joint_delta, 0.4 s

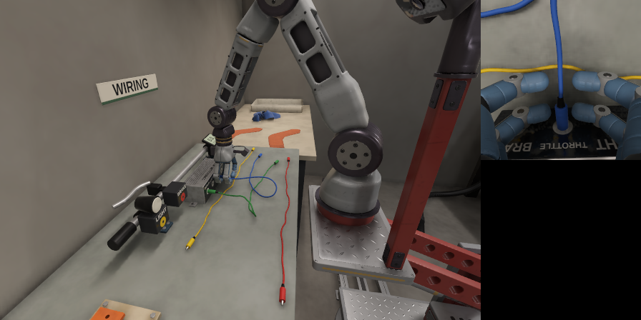R joints 16 25 128 0 27 -104, 693 -114 22, -1 0 -100, 3 100 0, 21, tips 19 -18 131, 18 19 131, -18 19 131, -18 -19 131. Torso joints 387. Base. Camera 452 629 469, 22 -88 -42, -97 -22 -3

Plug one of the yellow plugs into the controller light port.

R500492499500509500499t500501500i500499500m500499500r500500499 B500500500
